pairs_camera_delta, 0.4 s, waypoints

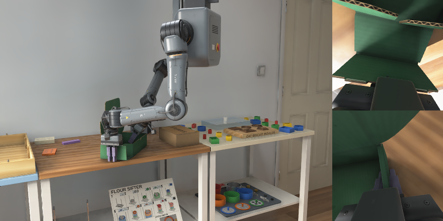R -203 179 1955, -52 81 29, 26 -17 95, 13. L -267 240 1644, 1 99 15, 97 3 -25, 14. Base. Camera 515, -2 -99 -16

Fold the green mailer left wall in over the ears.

R: position x=+3 y=+11 z=+2 rotation rx=+1.3 ry=-0.8 rz=+1.1 grip=-8 | L: position x=+6 y=-45 z=+16 rotation rx=+0.7 ry=+0.2 rz=+0.0 | base forward=+0 left=+0 turn_left=+0.0
